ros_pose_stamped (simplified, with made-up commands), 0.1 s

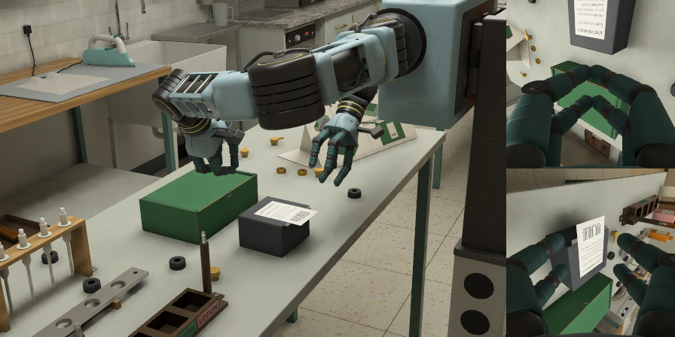R 226 77 150, 4 74 -67, 2 67 74, 51, tips 19 -33 131, 19 34 131, -19 33 131, -19 -33 131. L 359 266 207, 1 -60 -80, 0 80 -60, 0, tips 19 6 131, 19 -7 131, -19 -4 131, -19 8 131. Base. Camera -333 1255 662, 50 -79 -36, -85 -52 -4
right_pose: {position: {x: 0.2262, y: 0.0772, z: 0.1498}, orientation: {x: 0.017, y: 0.913, z: 0.408, w: 0.013}}
right_gripper: {position: 0.0507}
right_thumb: {thumb_x: 0.0186, thumb_y: -0.0331, thumb_z: 0.1314}
right_index: {index_x: 0.0186, index_y: 0.0338, index_z: 0.1310}
right_middle: {middle_x: -0.0186, middle_y: 0.0333, middle_z: 0.1314}
right_ring: {ring_x: -0.0186, ring_y: -0.0330, ring_z: 0.1313}
left_pose: {position: {x: 0.3588, y: 0.2657, z: 0.2069}, orientation: {x: 0.000, y: 0.948, z: -0.318, w: 0.006}}
left_gripper: {position: 0.0000}
left_thumb: {thumb_x: 0.0186, thumb_y: 0.0055, thumb_z: 0.1308}
left_index: {index_x: 0.0186, index_y: -0.0068, index_z: 0.1313}
left_middle: {middle_x: -0.0186, middle_y: -0.0044, middle_z: 0.1311}
left_ring: {ring_x: -0.0186, ring_y: 0.0083, ring_z: 0.1311}
base: {forward: 0.0000, left: 0.0000, turn_left: 0.000}

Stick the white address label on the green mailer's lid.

right_pose: {position: {x: 0.2363, y: 0.0783, z: 0.1473}, orientation: {x: 0.019, y: 0.913, z: 0.407, w: 0.009}}
right_thumb: {thumb_x: 0.0186, thumb_y: -0.0333, thumb_z: 0.1314}
right_index: {index_x: 0.0186, index_y: 0.0342, index_z: 0.1311}
right_middle: {middle_x: -0.0186, middle_y: 0.0330, middle_z: 0.1315}
right_ring: {ring_x: -0.0186, ring_y: -0.0333, ring_z: 0.1313}
left_pose: {position: {x: 0.3698, y: 0.2668, z: 0.2034}, orientation: {x: -0.001, y: 0.948, z: -0.319, w: 0.001}}
left_gripper: {position: 0.0002}
left_thumb: {thumb_x: 0.0186, thumb_y: 0.0022, thumb_z: 0.1293}
left_index: {index_x: 0.0186, index_y: -0.0015, index_z: 0.1291}
left_middle: {middle_x: -0.0186, middle_y: 0.0004, middle_z: 0.1289}
left_ring: {ring_x: -0.0186, ring_y: 0.0036, ring_z: 0.1294}
base: {forward: 0.0021, left: 0.0003, turn_left: 0.000}
